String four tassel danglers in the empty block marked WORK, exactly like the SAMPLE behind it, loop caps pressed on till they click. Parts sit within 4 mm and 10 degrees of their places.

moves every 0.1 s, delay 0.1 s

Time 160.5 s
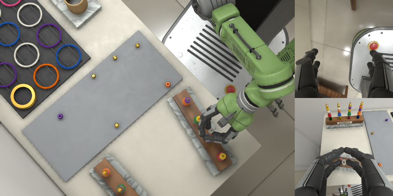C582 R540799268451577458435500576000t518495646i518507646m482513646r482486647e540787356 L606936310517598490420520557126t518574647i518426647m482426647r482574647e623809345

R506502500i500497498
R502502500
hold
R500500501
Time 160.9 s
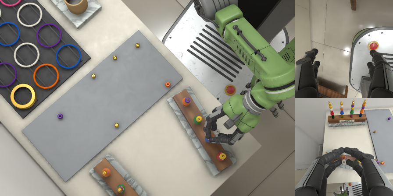C582 R542800268452577458434500575000t518495646i518508646m482513646r482486647e541787355 L606936310517598490420520557126t518574647i518426647m482426647r482574647e623809345

Rt500502499
R499500501
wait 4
R496500497
R493500494
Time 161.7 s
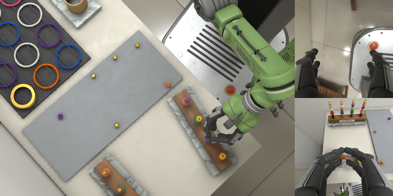C582 R541800267452577458434500575000t518495646i518508646m482513646r482486647e541787355 L606936310517598490420520557126t518574647i518426647m482426647r482574647e623809345

R492500494
R493500496i500496499
R496500498
R499502499
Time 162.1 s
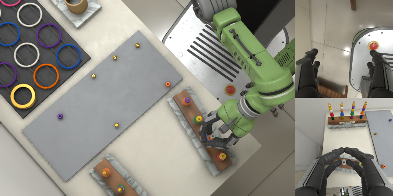C582 R539801265452577458434500575000t518495646i518508646m482513646r482486647e540787354 L606936310517598490420520557126t518574647i518426647m482426647r482574647e623809345

R500504500
R500506501
R499508502
R499510501
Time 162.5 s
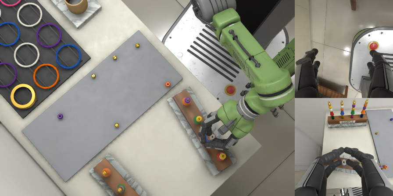C582 R539803265452577458434500575000t518495646i518508646m482513646r482486647e540789355 L606936310517598490420520557126t518574647i518426647m482426647r482574647e623809345

R500509501
R500507501
hold
hold
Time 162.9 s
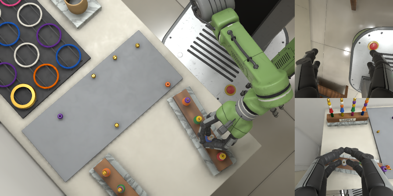C582 R539807265452577458434500575000t518495646i518508646m482513646r482486647e540790355 L606936310517598490420520557126t518574647i518426647m482426647r482574647e623809345

hold
Rt500501499i500497498m500496498r500504498
Rt500495500i500503499m500500499r500500499
Rt500489500i500509500m500505500r500496500
Rt500487500i500511501m500506500r500495500
Rm500506500r500495500
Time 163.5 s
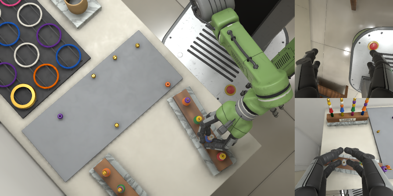C582 R539806265452577458434500575009t518488646i518512646m482515646r482484646e540790355 L606936310517598490420520557126t518574647i518426647m482426647r482574647e623809345

Rm500503501
Rr500499500
hold
Rt500500501
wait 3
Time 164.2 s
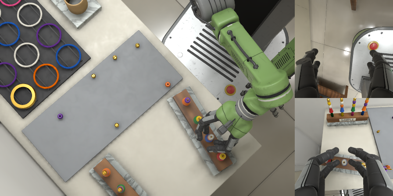C582 R539806265452577458434500575022t518481647i518519647m482519647r482481646e540790355 L606936310517598490420520557126t518574647i518426647m482426647r482574647e623809345

R498494501
R495484501
R483480504500502500500
R464485507500504500500e489500503
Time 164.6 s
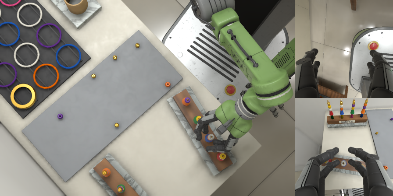C582 R536801265452577458435500576022t518481647i518519647m482519647r482481646e539788355 L606936310517598490420520557126t518574647i518426647m482426647r482574647e623809345

R449494509500506500500e484505507
R442501510500507500500e481509508 Le501499501
R439506511500507501500
R438510511500507501500
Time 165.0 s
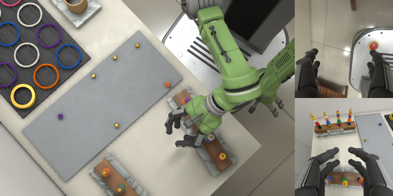C582 R512801269448577463442500582022t518481647i518519647m482519647r482481646e531791358 L606936310518598490420520557126t518574647i518426647m482426647r482574647e623809345

R439511511500507500500
R439512511500507500500
R439511511500507501500
R439511511500507501500
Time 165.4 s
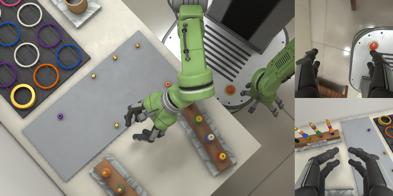C582 R485806274445577469451500587022t518481647i518519647m482519647r482481646e524795361 L606936310518598490420520557126t518574647i518426647m482426647r482574647e623809345

R440511511500507501500
R439511511500507501500
R440512511500507501500
R441512510499506501500
